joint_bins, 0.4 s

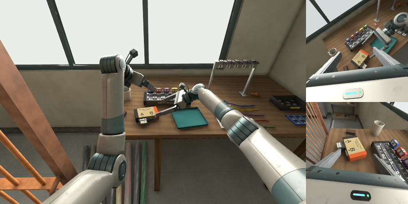R joints 63 22 -50 40 -75 64 -74, 858 -154 78, 30 77 -57, 93 -36 0, 128. L joints 52 -19 -4 89 5 -97 156, 804 -44 281, 63 -40 -67, -62 -78 -11, 128. Torso joints 714. Camera 144 -14 654, 80 -10 -59, -13 -99 0

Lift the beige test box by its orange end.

128 108 130 94 130 123 105 255 128 128 128 128 128 128 128 255 128
